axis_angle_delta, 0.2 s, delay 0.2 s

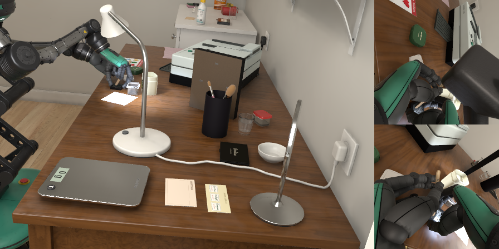R 484 91 15, 0 -4 -100, 100 -4 0, 37, tips 15 20 124, 24 72 125, 6 72 125, -10 43 56, -22 42 51. L 503 142 72, 87 -49 -5, -39 -74 55, 0, tips 15 -41 124, 23 -54 126, 6 -52 124, -11 -43 56, -22 -42 51. Base. Camera 737 -1382 529, 1 91 -41, 100 3 9

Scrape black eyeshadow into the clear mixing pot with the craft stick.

right position: 0.0 0.0 -0.1; rotation: -0.39 0.92 0.05 0.3; gripper: 2.2; thumb: 0.2 2.1 -0.5; index: -0.1 -1.1 -0.3; middle: 0.0 -1.0 -0.3; ring: 0.0 0.0 0.1; little: 0.0 0.0 0.0
left position: 0.5 0.8 0.0; thumb: -0.1 -1.8 -0.7; index: -0.2 1.1 -0.4; middle: -0.1 0.7 -0.4; ring: 0.0 0.0 0.0; little: 0.0 0.0 0.0
base: 0.0 0.0 0.0
